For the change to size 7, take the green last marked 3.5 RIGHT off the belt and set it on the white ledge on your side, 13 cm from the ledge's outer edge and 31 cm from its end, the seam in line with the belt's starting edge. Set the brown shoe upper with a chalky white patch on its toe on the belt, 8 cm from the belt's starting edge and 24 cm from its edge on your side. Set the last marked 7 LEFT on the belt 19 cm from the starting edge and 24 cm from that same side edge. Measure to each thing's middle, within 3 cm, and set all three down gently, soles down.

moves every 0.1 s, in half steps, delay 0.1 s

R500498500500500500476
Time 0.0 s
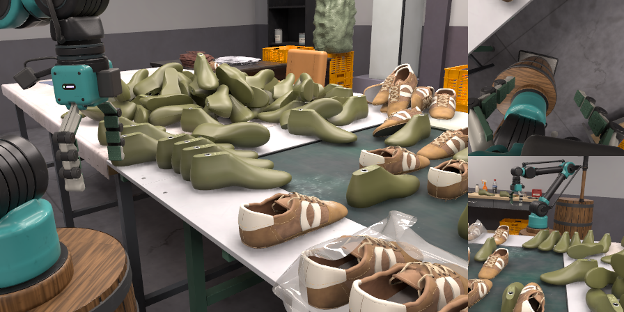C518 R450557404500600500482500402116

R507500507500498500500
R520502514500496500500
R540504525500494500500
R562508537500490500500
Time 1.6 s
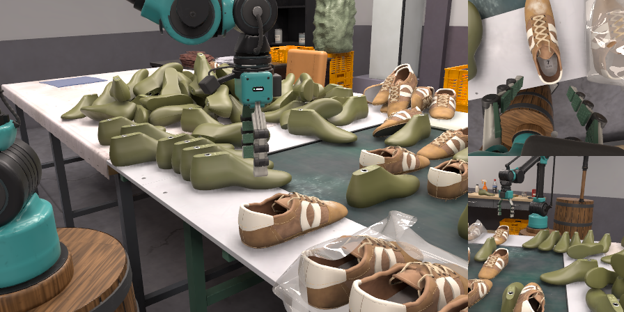C518 R511567442499600500518500402092

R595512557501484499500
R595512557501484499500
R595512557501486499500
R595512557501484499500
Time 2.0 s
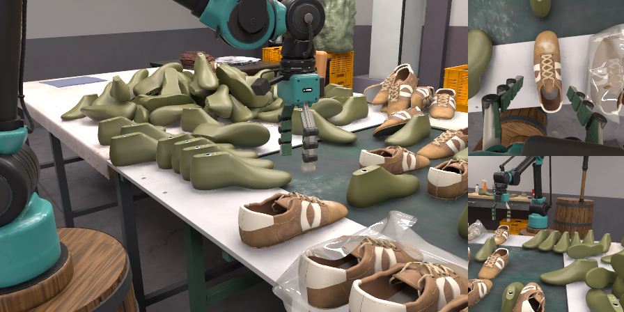C518 R532571455499600499530500404092

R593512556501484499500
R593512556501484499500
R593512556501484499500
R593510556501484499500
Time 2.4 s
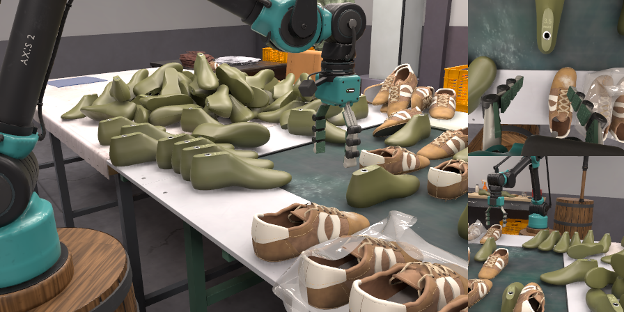C518 R552574467499600499541500409092

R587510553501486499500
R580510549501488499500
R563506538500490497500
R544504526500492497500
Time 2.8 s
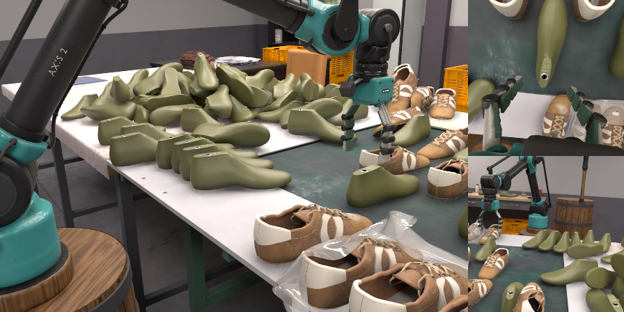C518 R571577479499600499550500413092

R523500514
R507498504501498499500
hold
R499496499501500499500
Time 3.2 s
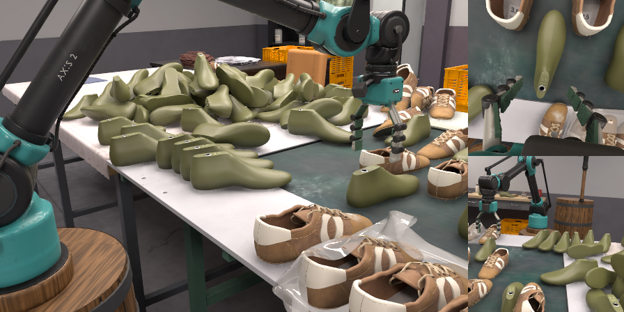C518 R576578482499600499553500415092

hold
R501504501
R507516507
R514536514
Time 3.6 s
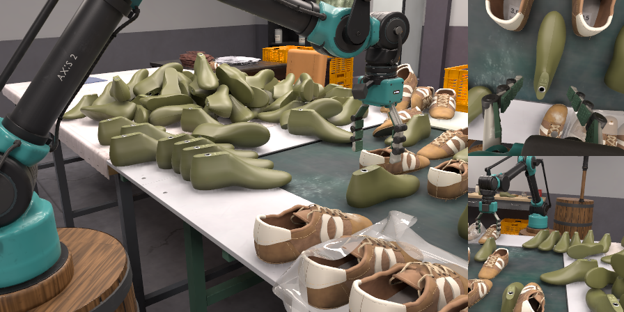C518 R576579482500600500553500415092

R520556519
R519566515
R511566508
R503556503
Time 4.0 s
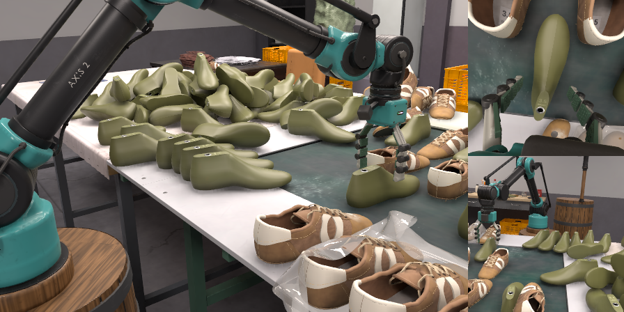C518 R580592486500600500553500415092

R499542501
R499522499
R499506499
hold
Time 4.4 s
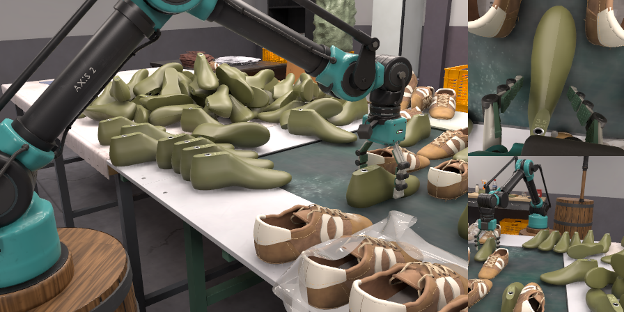C518 R581600486500600500553500415092

R497496497500500500460
R499496499500500500460
R499496499500500500460
hold
hold
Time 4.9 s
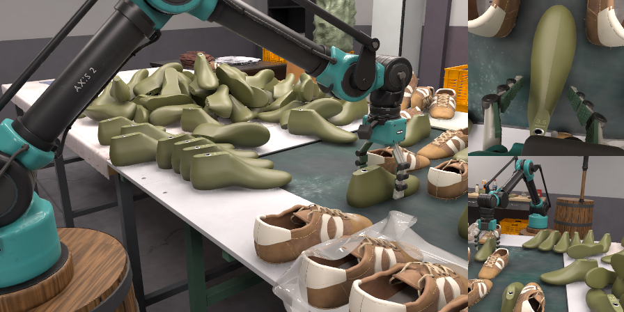C518 R581600486500600500553500415091

R499496499501500499460
R499496499501500499460
R497496500500500500460
R497496500500500500490
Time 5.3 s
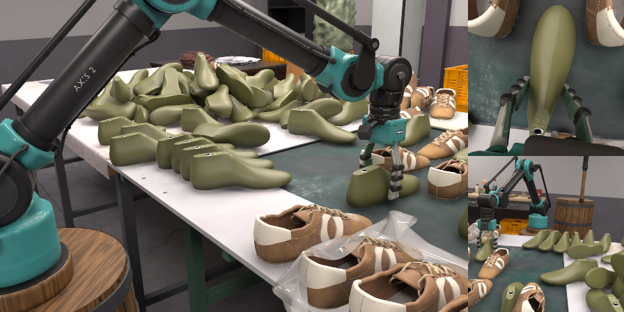C518 R581600486500600500553500415064

R497496500500500500490
R497494500500500500490
R497484500
R497468500
R499450499
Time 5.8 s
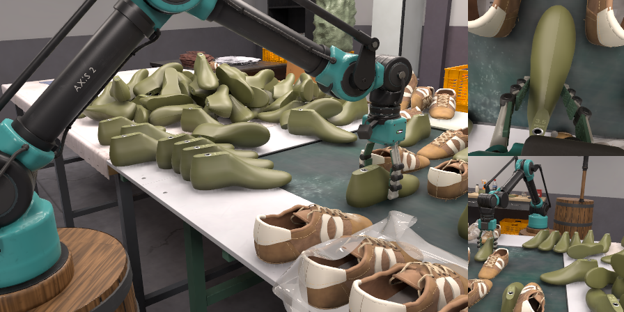C518 R581600486500600500553500415064

R499440499
R497446497
R497462497
R499478499
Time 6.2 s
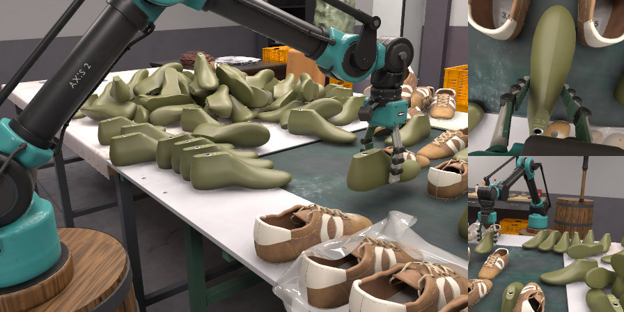C518 R581590486500600500553500415064

hold
hold
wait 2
R497492497
R497490497
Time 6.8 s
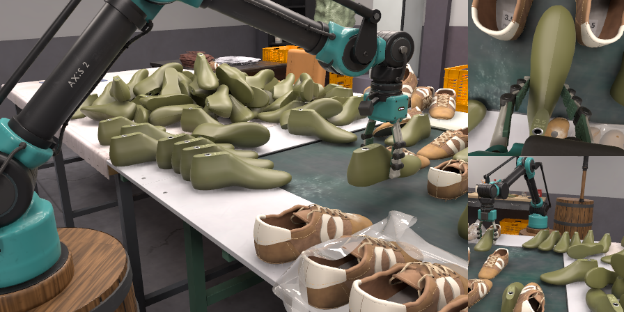C518 R581588486500600500553500415064

R497490497
hold
hold
R482490499
R465488499
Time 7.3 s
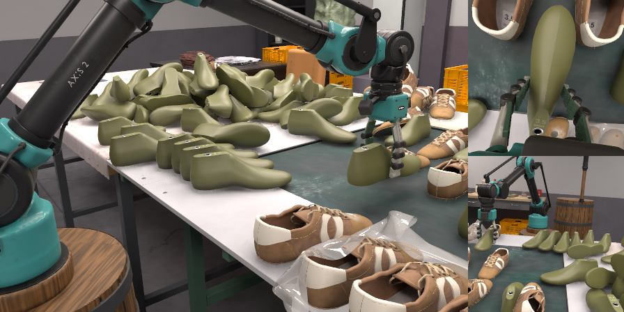C518 R580587486500600500553500415064

R442484497500498500500
R423480493500496500500
R405480489
R395480485500498500500
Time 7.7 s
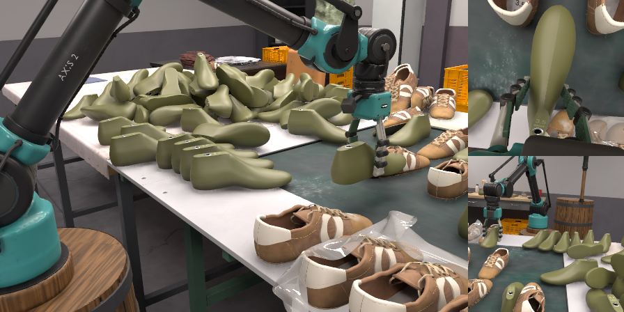C518 R569586485500600500554500416064

R392484480501498501500
R393486475500498503500
R395490468500498503500
R396492464500498500500
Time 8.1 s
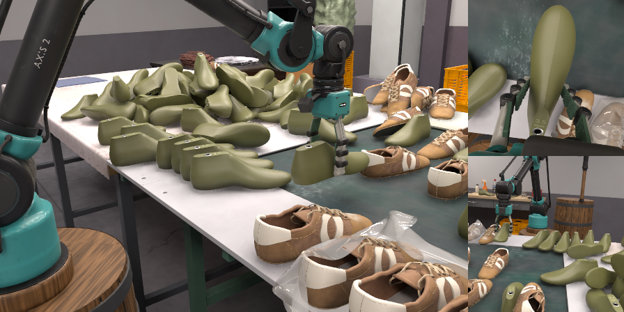C518 R547584481500600500555500417064

R397496460500498500500
R400498457
R403502451500498503500
R406508451
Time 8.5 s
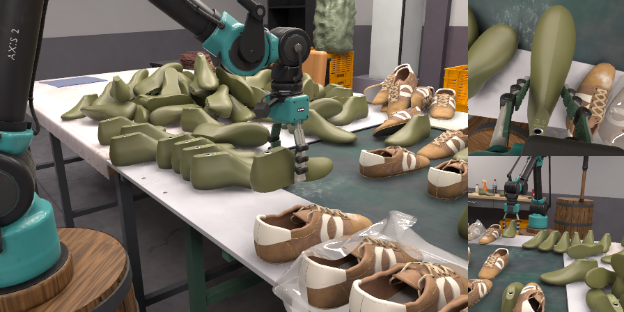C518 R525584473501600500556500417064

R423526459
R443544470
R471546484499498501500
R490536493
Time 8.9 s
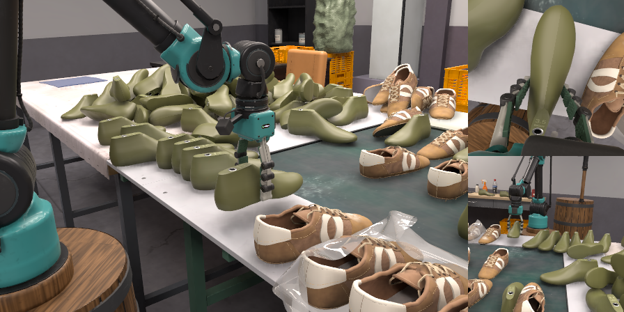C518 R508591464500600500557500418064

R499524499
R497516500500500500518
R500506500
hold
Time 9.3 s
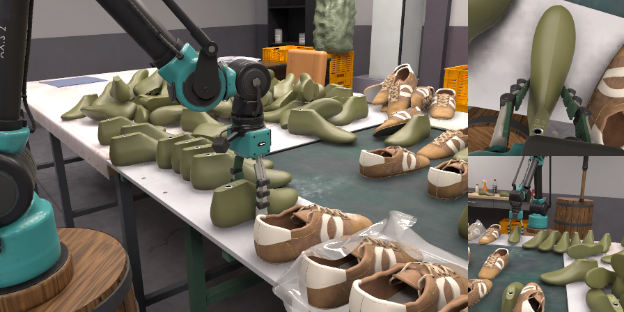C518 R506598463500600500558500418064

hold
hold
hold
hold
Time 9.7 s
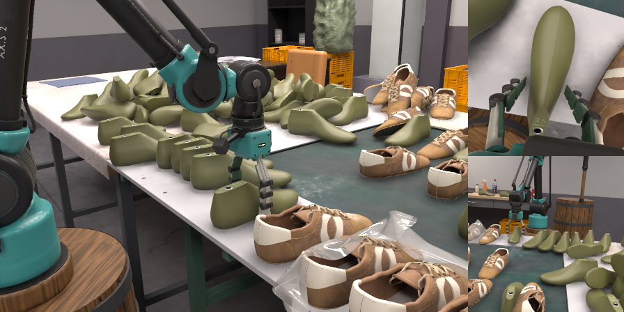C518 R507598463500600500558500418082

hold
hold
hold
R499500501
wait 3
R500482500
R500466500
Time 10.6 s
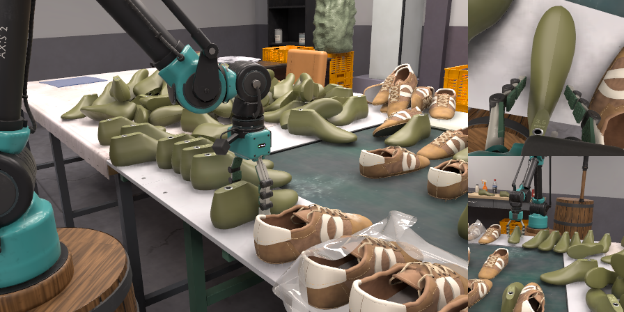C518 R507598463500600500558500418082

R499444499
R500426497500500500526
R503414489500502500500
R511414477
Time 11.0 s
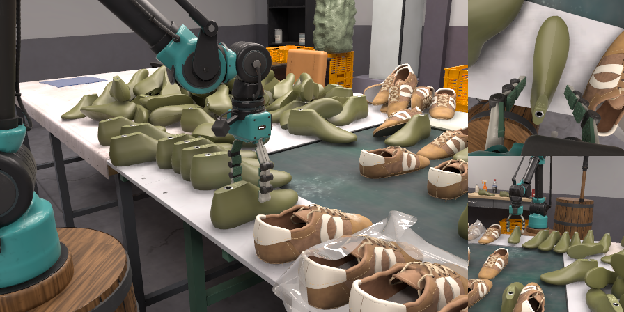C518 R507587463499600500558500418082

R527440448501502499500
R542472421500504497500
R549492408499506499500
R550502407499506499500
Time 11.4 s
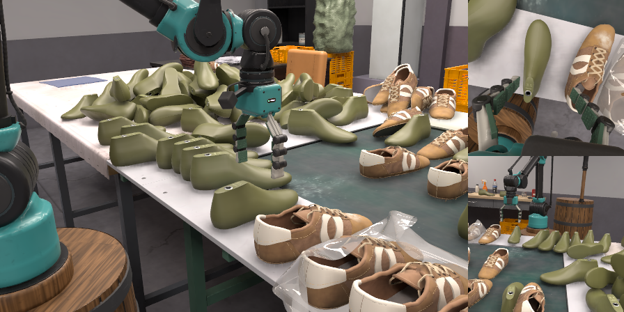C518 R512574453500600501556500417108

R548504413499506499500
R541504423
R530502443497502500500
R519502463497502500500
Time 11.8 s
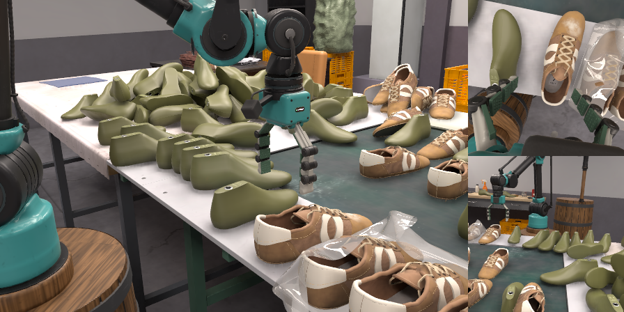C518 R522575435500600501553501415108

R509500481
hold
hold
hold
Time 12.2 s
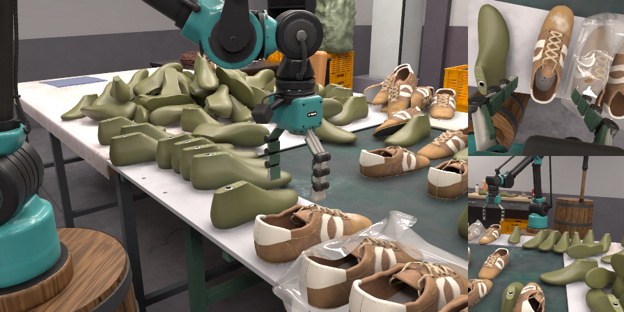C518 R525576430500600500552500415108

R506512503
R513528510
R520548514
R522564515
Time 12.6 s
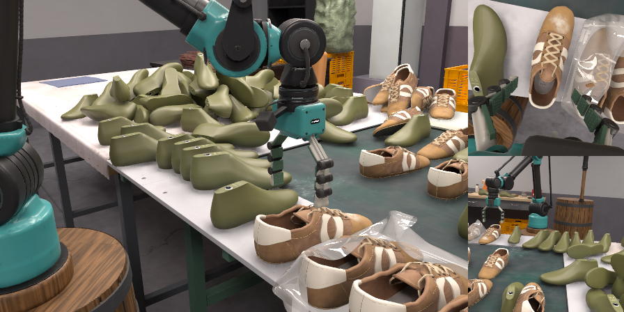C518 R527580431500600500552500415108

R517570511
R509566505
R501552501
R499536501
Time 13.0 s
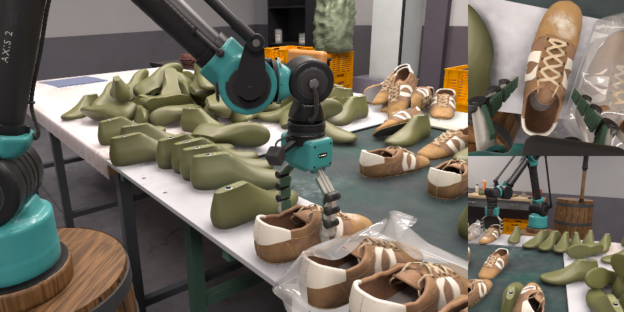C518 R531595433500600500552500415108

R499516501
R500504500
hold
R499496499500500500460
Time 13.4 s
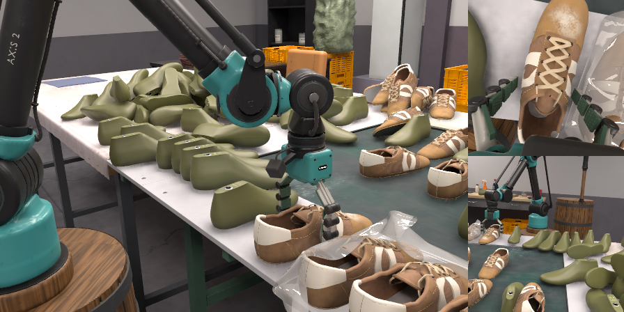C518 R531599433500600500552500415108

R497496500500500500460
R497496500500500500460
hold
R500498500500500500460
R500498500500500500460
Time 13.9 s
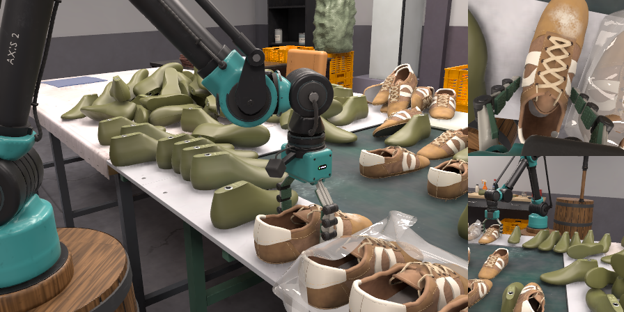C518 R530599433500600500552500415096

R500498500500500500490
R499498501500500500490
R499492501500500500490
R497482500
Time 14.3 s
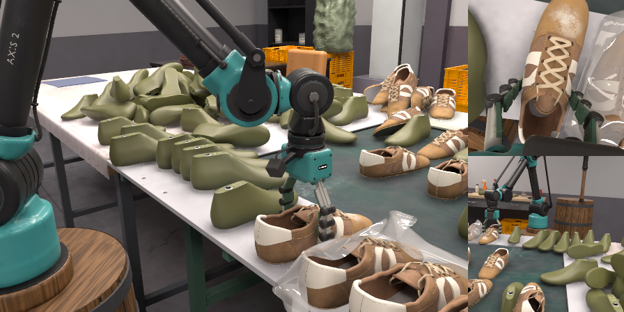C518 R531599433500600500552500415087

R499466499
R499450499
R500446500
R499456501
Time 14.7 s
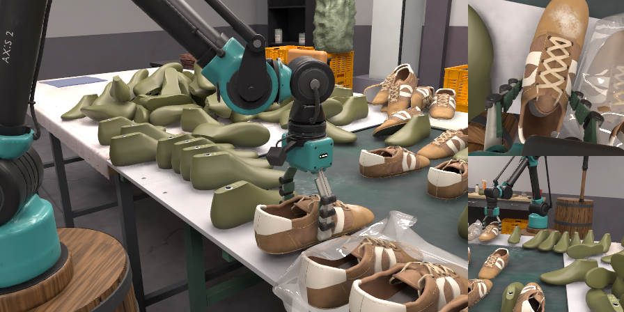C518 R531593433499600500552500415087

R499474501
R497488500
hold
hold
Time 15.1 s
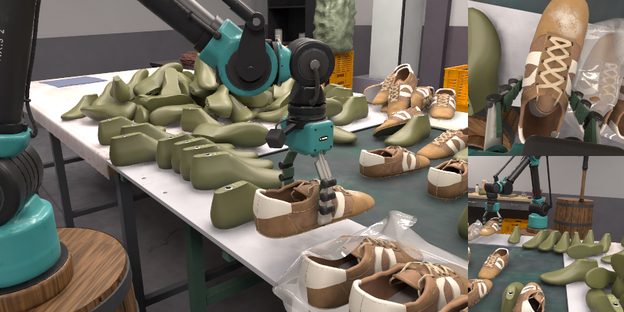C518 R530587433500600500552500415087

hold
R507494513
R516490529
R528486549500498500500
R535482567501498499500
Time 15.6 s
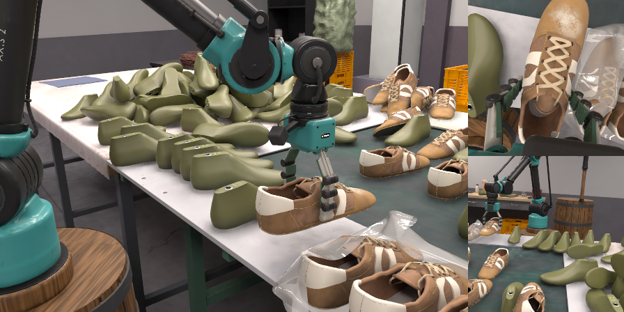C518 R532586436500600500552500415087

R543480583
R544480592501498499500
R545480598
R539482601
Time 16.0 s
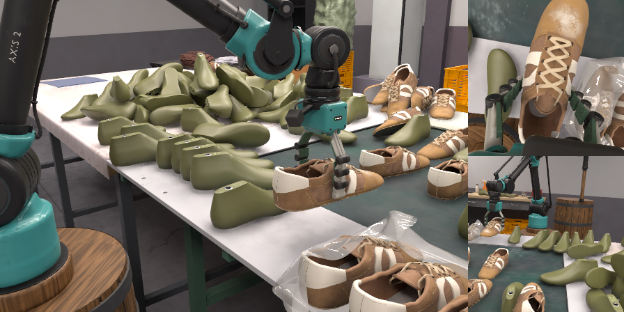C518 R541582453500600499553500415087

R532486603501498499500
R525488604
R519492607
R514496607503498500500
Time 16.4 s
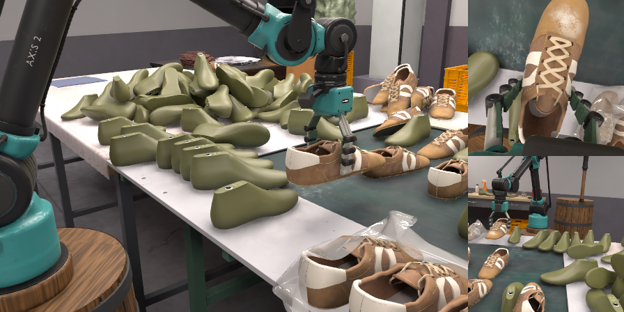C518 R549580475500600499554499416087

R508498607
R501500606
R497502608501498499500
R494502608
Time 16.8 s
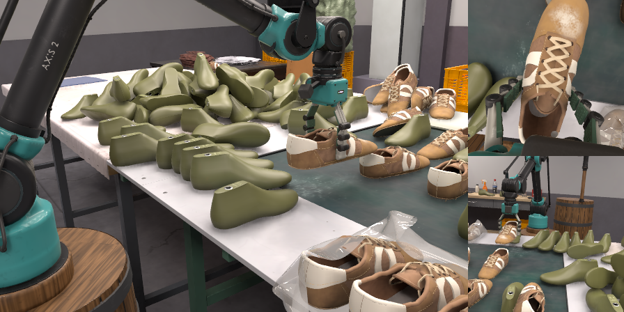C518 R551580499500600499555500416087

R494504608
R494504608503498500500
R492504606
R492502606
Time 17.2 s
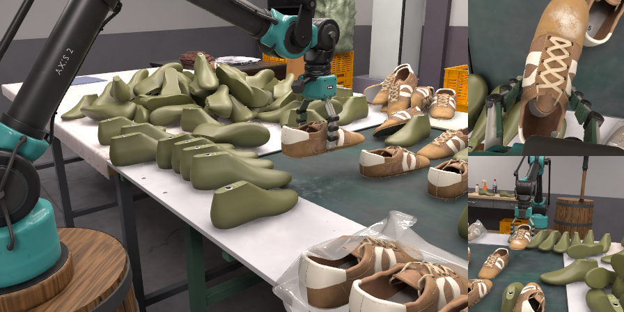C518 R550582523500600499556499417087

R494502608
R494506608501498499500
R494512602
R494522594
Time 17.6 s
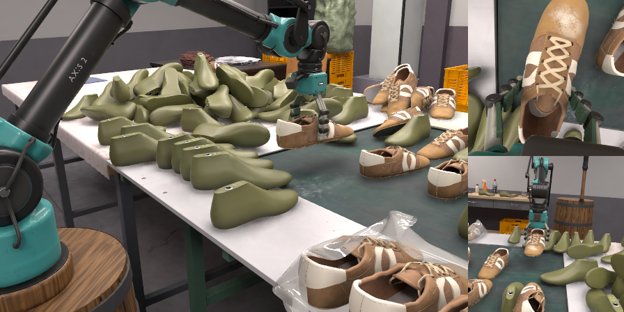C518 R549583547500600499557499418087

R496546565
R498564537
R499558513
R497542503
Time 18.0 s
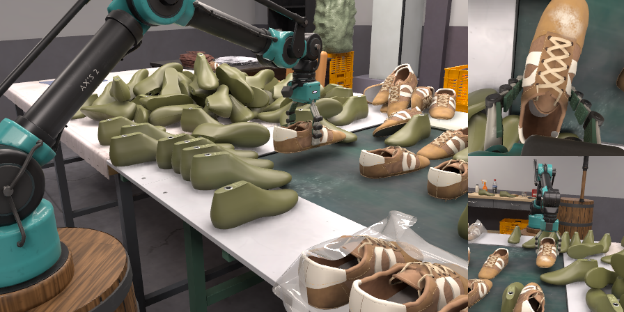C518 R549594562500600500557499418087

R497528497
R499516499500498500518
R499506499
R499502499
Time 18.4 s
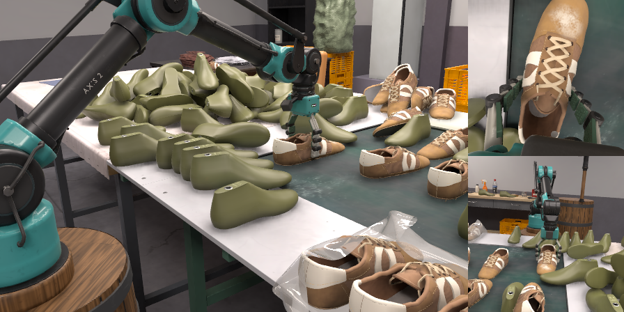C518 R548601563500600500557500418087

hold
hold
hold
hold
